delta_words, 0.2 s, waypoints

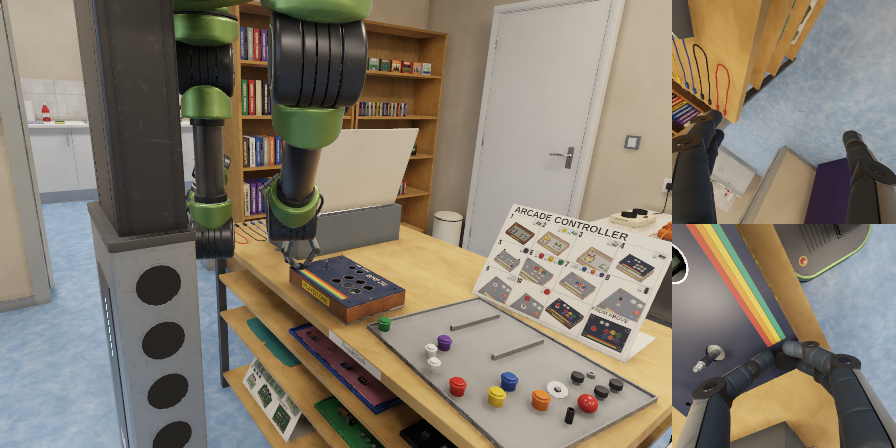R -89 492 1191, 0 100 -1, -98 -1 -19, 16, tips 0 -19 144, 12 7 144, -12 20 146. L -425 425 1324, -17 83 53, -50 39 -78, 126, tips 0 75 145, 12 -74 147, -12 -74 147. Base. Camera 1366, 1 29 96, 100 -4 0

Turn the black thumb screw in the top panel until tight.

R up 1 away 4 tipaway 1 ccw 12 open 4t500501502i500507503m500502501 L down 1 away 1 B500500500
